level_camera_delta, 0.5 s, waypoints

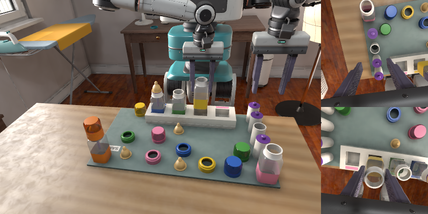R 122 400 707, -1 100 0, -98 -1 21, 51. L 301 347 579, 0 100 0, -98 0 20, 65. Base. Camera 558, -4 56 83, 100 7 0

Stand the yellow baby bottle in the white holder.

R500523500499500500490 L500500500 B500500500
